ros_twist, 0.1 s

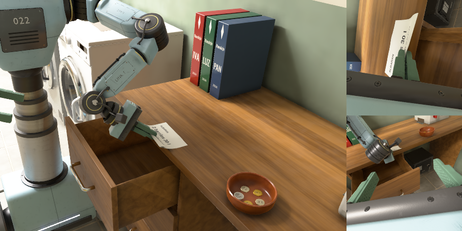R 430 -100 942, 39 88 -28, 92 -38 7, 110. L 484 263 779, 37 76 -54, -2 -57 -82, 2. Camera 1209 -158 1340, -71 49 -50, 54 84 6

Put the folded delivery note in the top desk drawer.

right_twist: {linear: {x: 0.000, y: 0.000, z: 0.000}, angular: {x: 0.00, y: 0.00, z: 0.00}}
right_gripper: {position: 0.110}
left_twist: {linear: {x: -0.003, y: -0.014, z: 0.032}, angular: {x: -0.07, y: -0.05, z: -0.01}}
left_gripper: {position: 0.000}
